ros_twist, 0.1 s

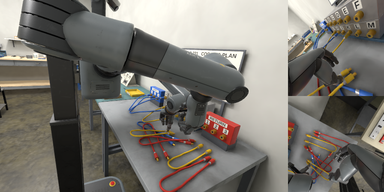R 304 -371 1061, 10 86 -49, -6 -49 -87, 48, tips 17 14 123, 26 79 124, 6 79 125, -13 40 67. L 414 -123 870, 1 5 -100, -24 -97 -5, 41, tips 17 -18 124, 26 -75 125, 6 -76 124, -13 -40 66. Base. Camera -32 -742 1279, 40 87 -30, 92 -39 8

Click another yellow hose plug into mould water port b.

right_twist: {linear: {x: 0.000, y: 0.000, z: 0.000}, angular: {x: 0.00, y: 0.00, z: 0.00}}
right_gripper: {position: 0.048}
right_thumb: {thumb_x: 0.000, thumb_y: 0.000, thumb_z: 0.000}
right_index: {index_x: 0.000, index_y: 0.000, index_z: 0.000}
right_middle: {middle_x: 0.000, middle_y: 0.000, middle_z: 0.000}
right_ring: {ring_x: 0.000, ring_y: 0.000, ring_z: 0.000}
left_twist: {linear: {x: 0.026, y: 0.018, z: -0.083}, angular: {x: 0.02, y: 0.02, z: -0.06}}
left_gripper: {position: 0.031}
left_thumb: {thumb_x: 0.000, thumb_y: -0.011, thumb_z: 0.000}
left_index: {index_x: -0.003, index_y: -0.022, index_z: 0.001}
left_middle: {middle_x: 0.000, middle_y: -0.034, middle_z: 0.000}
left_ring: {ring_x: 0.000, ring_y: 0.000, ring_z: 0.000}
cmd_vel: {linear: {x: 0.000, y: 0.000}, angular: {z: 0.00}}
